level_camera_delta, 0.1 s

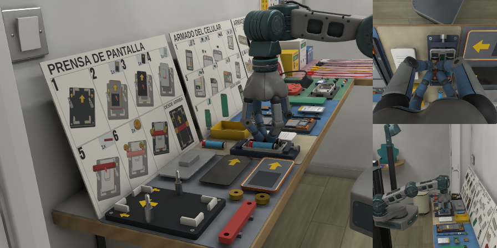R 170 336 950, 0 100 0, -96 0 -29, 17, tips 0 -18 156, 18 0 157, 0 18 157, -18 0 157. Camera 379, -2 30 96, 100 8 0

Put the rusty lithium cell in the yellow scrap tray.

R500493500500500500485t500507497i488500494m500487493r514500493
